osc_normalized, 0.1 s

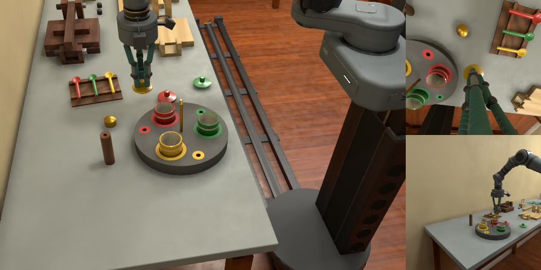R 647 -107 975, 1 0 -100, 86 -51 1, 16. Base. Camera 677 845 1647, -16 -72 -68, -98 19 3

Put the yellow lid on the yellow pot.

[-0.028, 0.123, 0.056, 0.000, 0.000, 0.000, 1.00, 0.000, 0.000, 0.000]
